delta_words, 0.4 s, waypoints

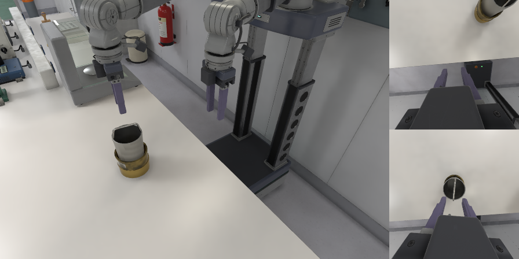R -203 415 577, 0 100 0, -42 0 91, 40. L 58 415 548, 0 100 0, -57 0 82, 34. Camera 680, 0 66 75, 100 -1 0

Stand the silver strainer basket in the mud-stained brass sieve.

R up 3 tipaway 0 L up 3
